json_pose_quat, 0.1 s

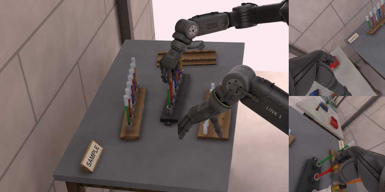R 550 -79 947, 12 7 -99, 44 89 12, 19, tips 12 23 104, 20 56 105, 5 55 105, -8 35 50, -18 34 44. L 364 437 1117, 0 0 -100, -100 0 0, 81, tips 13 10 103, 18 -89 104, 3 -90 105, -11 -90 102, -24 -88 86. Base. Camera 217 1435 1929, 23 -80 -56, -97 -22 -9
{"right": {"position": [0.550, -0.079, 0.947], "rotation": [0.052, 0.227, 0.971, 0.048], "gripper": 0.019, "thumb": [0.012, 0.023, 0.104], "index": [0.020, 0.056, 0.105], "middle": [0.005, 0.055, 0.105], "ring": [-0.008, 0.035, 0.050], "little": [-0.018, 0.034, 0.044]}, "left": {"position": [0.364, 0.437, 1.117], "rotation": [0.001, 0.707, -0.707, 0.000], "gripper": 0.081, "thumb": [0.013, 0.010, 0.103], "index": [0.018, -0.089, 0.104], "middle": [0.003, -0.090, 0.105], "ring": [-0.011, -0.090, 0.102], "little": [-0.024, -0.088, 0.086]}, "base": [0.000, 0.000, 0.000]}

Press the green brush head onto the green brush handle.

{"right": {"position": [0.551, -0.079, 0.948], "gripper": 0.023, "thumb": [0.012, 0.021, 0.104], "index": [0.020, 0.058, 0.105], "middle": [0.006, 0.057, 0.105], "ring": [-0.008, 0.033, 0.053], "little": [-0.018, 0.033, 0.047]}, "left": {"position": [0.363, 0.437, 1.117]}}
